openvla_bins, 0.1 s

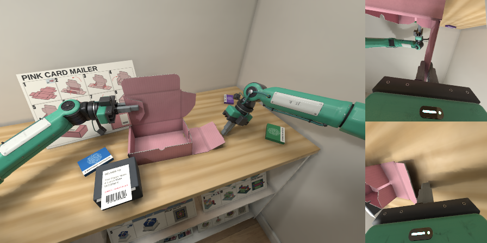R 189 47 672, -42 75 50, 88 21 43, 0. L -178 -57 563, 98 -12 18, -21 -66 72, 8. Base. Camera 486, 0 -77 -64

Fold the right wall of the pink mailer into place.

121 129 127 125 120 136 0 128 128 128 128 128 128 0 128 128 128
